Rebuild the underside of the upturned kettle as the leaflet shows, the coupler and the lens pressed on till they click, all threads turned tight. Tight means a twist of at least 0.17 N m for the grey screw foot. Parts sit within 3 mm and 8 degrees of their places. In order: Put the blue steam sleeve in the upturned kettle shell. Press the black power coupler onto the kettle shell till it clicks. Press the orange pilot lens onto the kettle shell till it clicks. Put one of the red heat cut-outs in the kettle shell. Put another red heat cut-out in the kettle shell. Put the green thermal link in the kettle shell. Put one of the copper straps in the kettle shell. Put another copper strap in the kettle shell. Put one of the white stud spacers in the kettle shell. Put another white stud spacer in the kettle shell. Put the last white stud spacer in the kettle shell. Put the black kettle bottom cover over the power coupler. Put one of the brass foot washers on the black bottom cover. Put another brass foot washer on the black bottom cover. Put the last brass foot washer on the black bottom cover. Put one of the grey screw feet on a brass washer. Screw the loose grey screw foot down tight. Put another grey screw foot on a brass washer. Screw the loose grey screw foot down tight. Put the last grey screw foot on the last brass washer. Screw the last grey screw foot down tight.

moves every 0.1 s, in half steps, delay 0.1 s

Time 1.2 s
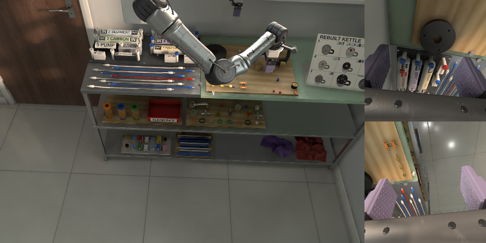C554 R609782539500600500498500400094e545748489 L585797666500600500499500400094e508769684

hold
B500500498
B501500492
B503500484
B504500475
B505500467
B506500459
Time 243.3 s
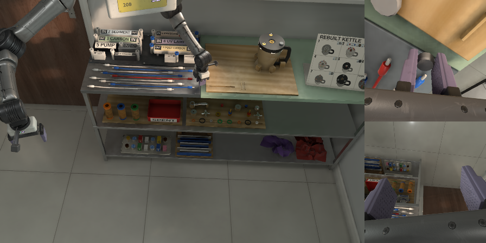C554 R361782426500600500403500474094e335729503 L537864586500600500539500408024e491770632

L538434522500476500500e499482528
L554436530500462500500e497488515
L572444540500450500500e503496507
L582450546500444500500e512502500
L586452547500442500500e518508498
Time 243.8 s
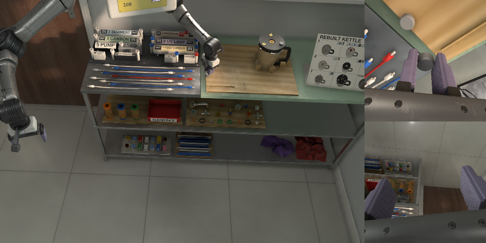C554 R361782426500600500403500474094e335729503 L550848593500600500565500424024e492766639

L585452548500442500500e522512495
L586452547500440500500e529514492
L585454548501440498500e536516492
L585454548501442498500
L585454548500442500500
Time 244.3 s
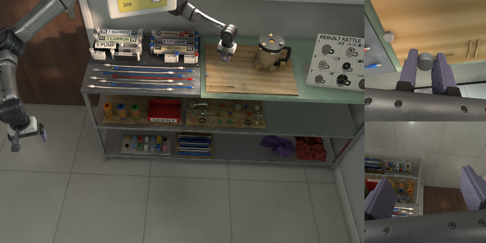C554 R361782426500600500403500474094e335729503 L573835605500600500595500468024e499768637

L586452547500442500500
L586452547500442500500
L585452548500442500500
L585452548500440500500
L585454548503440499500
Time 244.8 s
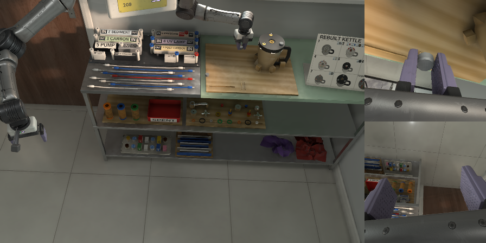C554 R361782426500600500403500474094e335729503 L595823618500600499598500520024e513773634

L585456548503440499500e579502489
L587462550500440500500e583496490
L590470552500438500500
L593482551500436500500
L595490552503436499500
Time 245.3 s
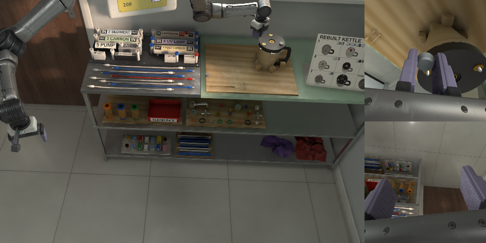C554 R361782426500600500403500474094e335729503 L620813632500600499568501573024e539773629

L589496551503440499500
L580498545501446498500
L559500534501458498500
L541500522503472499500
L520502510
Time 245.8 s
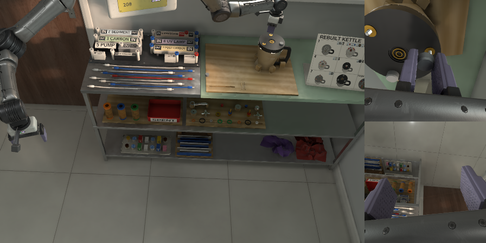C554 R361782426500600500403500474094e335729503 L638812641500600499533501594024e556768625

L507502504500496500500
L499502502
hold
hold
L500504500
L500508500
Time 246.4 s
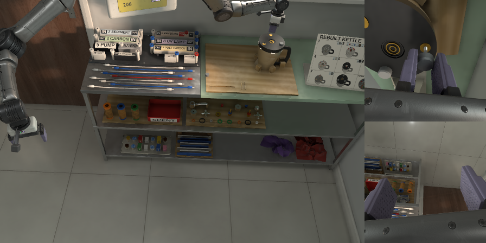C554 R361782426500600500403500474094e335729503 L639812642500600500530500595024e559767625

L500512500
L500510500
L500510500
L499510502
L499512502
